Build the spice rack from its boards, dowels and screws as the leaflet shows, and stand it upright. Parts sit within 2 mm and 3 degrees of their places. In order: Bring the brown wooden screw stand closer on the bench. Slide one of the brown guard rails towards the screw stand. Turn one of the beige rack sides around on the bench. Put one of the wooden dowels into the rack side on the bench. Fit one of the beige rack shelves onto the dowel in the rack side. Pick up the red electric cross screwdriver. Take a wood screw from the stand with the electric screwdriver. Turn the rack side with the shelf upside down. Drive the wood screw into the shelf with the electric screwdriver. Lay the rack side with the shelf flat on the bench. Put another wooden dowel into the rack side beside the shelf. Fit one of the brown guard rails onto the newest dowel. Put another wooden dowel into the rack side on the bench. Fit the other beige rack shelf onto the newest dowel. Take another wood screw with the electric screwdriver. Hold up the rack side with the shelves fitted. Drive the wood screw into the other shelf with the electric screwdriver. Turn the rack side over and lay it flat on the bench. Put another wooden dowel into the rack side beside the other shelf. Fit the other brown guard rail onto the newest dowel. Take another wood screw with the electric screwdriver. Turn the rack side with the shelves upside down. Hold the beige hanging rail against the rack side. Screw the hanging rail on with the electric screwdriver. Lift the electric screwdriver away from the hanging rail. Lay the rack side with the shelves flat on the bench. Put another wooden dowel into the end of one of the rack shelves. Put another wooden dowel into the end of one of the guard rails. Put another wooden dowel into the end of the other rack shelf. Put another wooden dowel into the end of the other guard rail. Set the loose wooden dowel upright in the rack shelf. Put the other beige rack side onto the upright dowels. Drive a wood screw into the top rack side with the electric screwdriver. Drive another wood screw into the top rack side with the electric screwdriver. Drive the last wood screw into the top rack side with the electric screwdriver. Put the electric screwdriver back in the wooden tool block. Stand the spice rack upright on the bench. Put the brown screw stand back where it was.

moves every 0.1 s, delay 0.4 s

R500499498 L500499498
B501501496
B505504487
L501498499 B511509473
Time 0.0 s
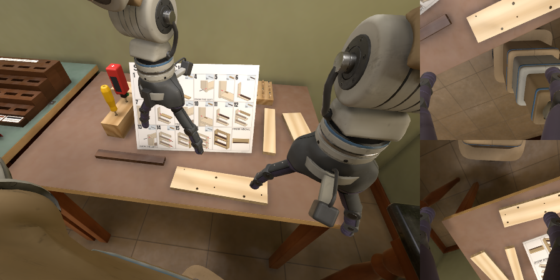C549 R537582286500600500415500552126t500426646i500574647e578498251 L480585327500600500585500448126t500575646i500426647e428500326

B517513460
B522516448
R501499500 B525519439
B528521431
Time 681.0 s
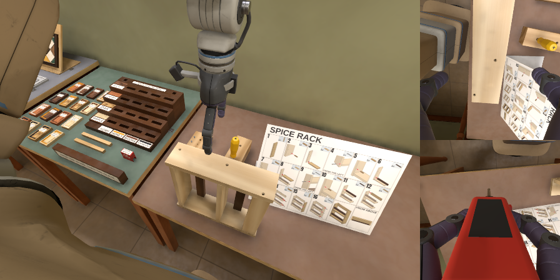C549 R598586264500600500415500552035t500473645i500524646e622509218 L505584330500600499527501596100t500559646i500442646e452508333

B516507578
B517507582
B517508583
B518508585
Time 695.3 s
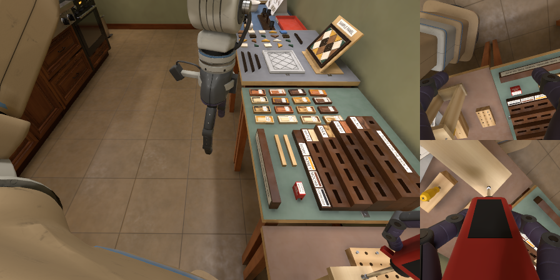C549 R573584267499600501436499577035t500473645i500524645e608495227 L505584331500600499527501596100t500559646i500442646e452508332

hold
hold
hold
hold
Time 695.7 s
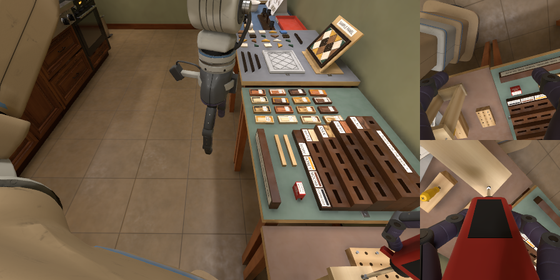C549 R573584267499600501436499577035t500473645i500524645e608496227 L505584330500600499527501596100t500559646i500442646e452508332

hold
hold
hold
R500505499
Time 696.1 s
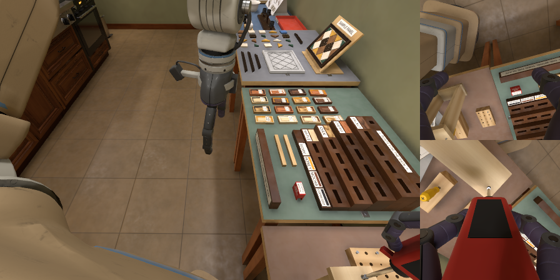C549 R573584267499600501436499577035t500473645i500524645e608496227 L505584330500600499527501596100t500559646i500442646e452508332

R499507499
R499509498
R500511498
R500512499
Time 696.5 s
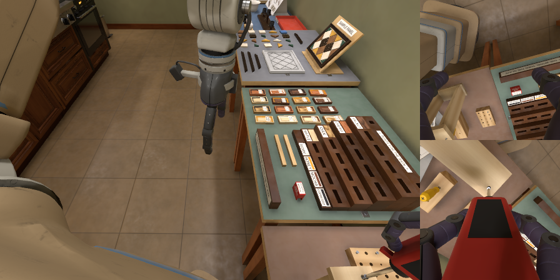C549 R573584267499600501436499577035t500473645i500524645e608496227 L505584330500600499527501596100t500559646i500442646e452508332

hold
hold
R501512498
hold
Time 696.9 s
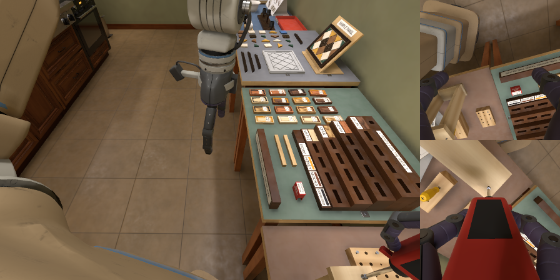C549 R574585267499600501436499577035t500473645i500524645e608496228 L505584331500600499527501596100t500559646i500442646e453508333

hold
R500512498
hold
hold
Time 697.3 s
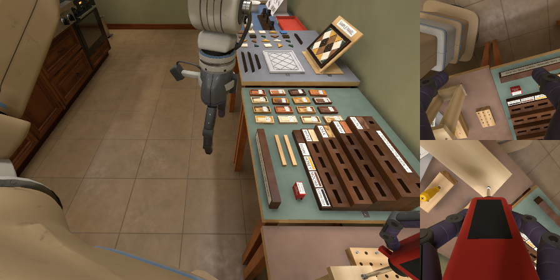C549 R574585267499600500436499577035t500473645i500524645e609496228 L505584331500600499527501596100t500559646i500442646e453508333

hold
R500511498
R500511498
R500511498
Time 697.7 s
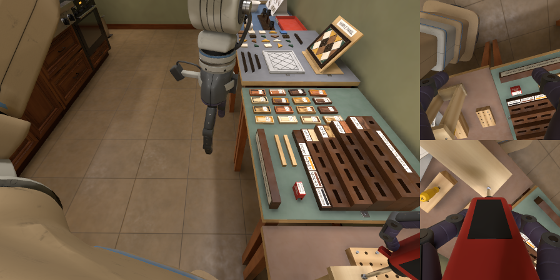C549 R574585267499600500436499577035t500473645i500524645e608496228 L505584331500600499527501596100t500559646i500442646e453508333

R500511498
R500511498
R501511498
R501511498
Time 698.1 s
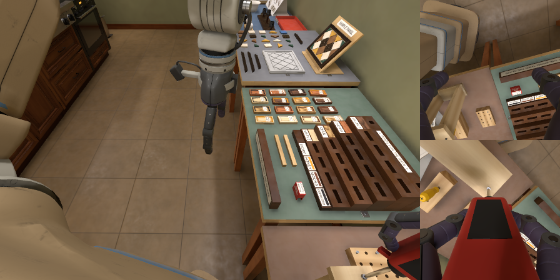C549 R573586267500600500436499577035t500473645i500524645e608496228 L505584331500600499527501596100t500559646i500442646e453508333

R500511498
hold
hold
hold
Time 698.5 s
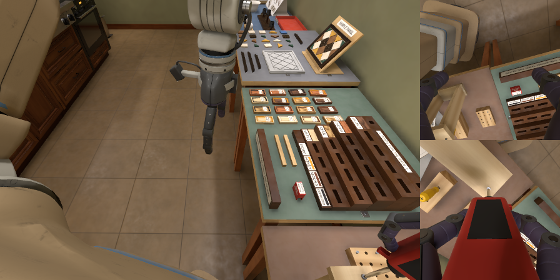C549 R574586267499600500436499577035t500473645i500524645e609497228 L505584331500600499527501596100t500559646i500442646e453508333

hold
hold
hold
R500510498
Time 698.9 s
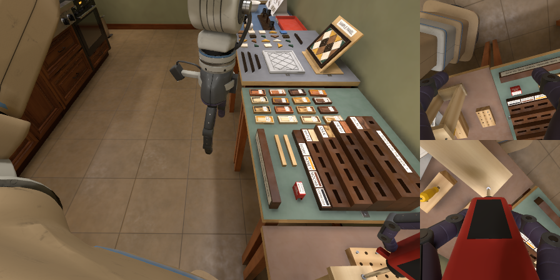C549 R573586267499600500436499577035t500473645i500524645e609497229 L505584331500600499527501596100t500559646i500442646e453508333

hold
R500510498
R500511498
hold
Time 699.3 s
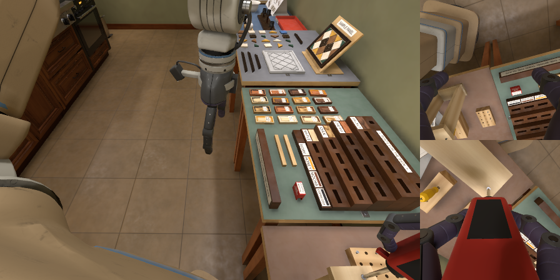C549 R573587267499600500436499577035t500473645i500524645e609497229 L505584331500600499527501596100t500559646i500442646e453508333

hold
R500499498
R501487498e499493491
R501479499
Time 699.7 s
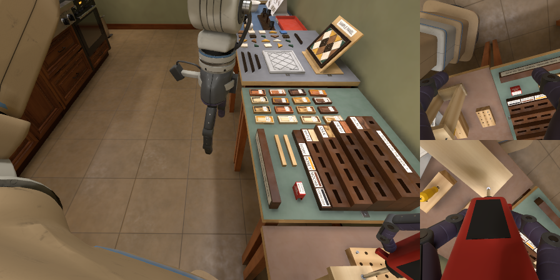C549 R573587267500600501435499576035t500473645i500524645e609497229 L505584331500600499527501596100t500559646i500442646e453508333

R503475500
R512483504
R524493510
R538498516
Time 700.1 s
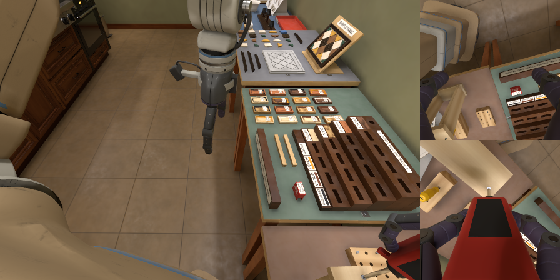C549 R573584267499600500436499577035t500473645i500524646e607494225 L505584330500600499527501596100t500559646i500442646e452507332

R549499520
R553501522e504507504
R554506522501500499500e502508510
R547521519e505515515
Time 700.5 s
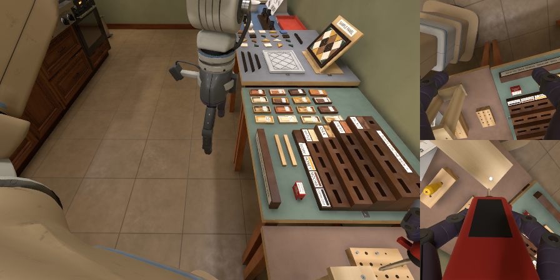C549 R581579270498600501437498577035t500473645i500524646e610495223 L505583330500600499527501596100t500559646i500442646e452507332

R538537516e512528519
R529549512e515537520
R523553509e516542518
R520556508e513544517
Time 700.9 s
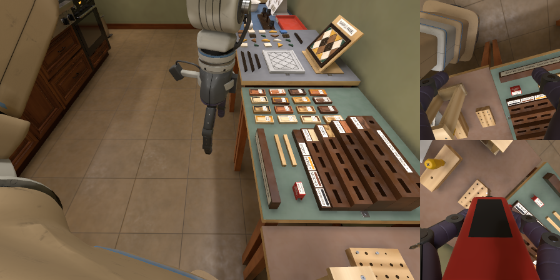C549 R603581280498600501437498578035t500473645i500524646e612499226 L505583330500600499527501596100t500559646i500442646e452507332

R518555508e510546516
R518556508e506548517
R518556508501500499500e502547516
R517554508
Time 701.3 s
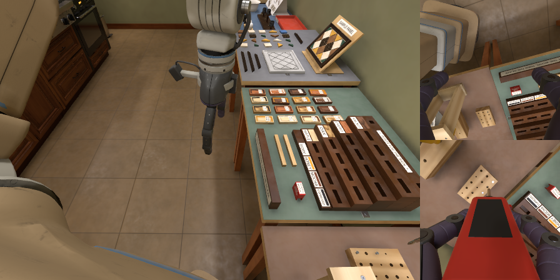C549 R616603285498600500437498578035t500473645i500524646e618516233 L505584330500600499527501596100t500559646i500442646e451508332

R515548507
R511536506
R507524504
R502511502
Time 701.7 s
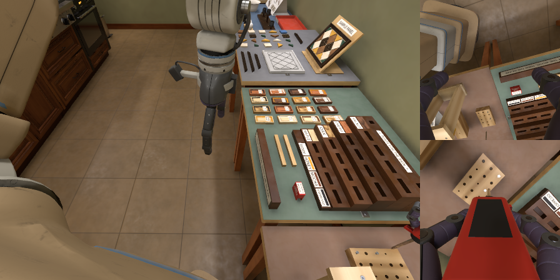C549 R625628288498600501437498578035t500473645i500524646e619535239 L505583330500600499527501596100t500559646i500442646e451507332

hold
hold
hold
R499501498
